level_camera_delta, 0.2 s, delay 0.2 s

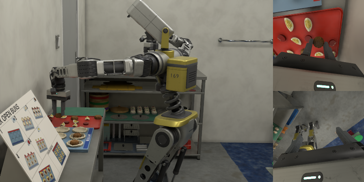R 98 294 2269, 0 100 0, 52 0 85, 110. L -388 509 1771, -1 100 0, -95 -1 31, 35. Camera 1429, 1 21 98, 100 -3 0

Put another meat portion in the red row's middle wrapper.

R500500500 L519498408500500500495
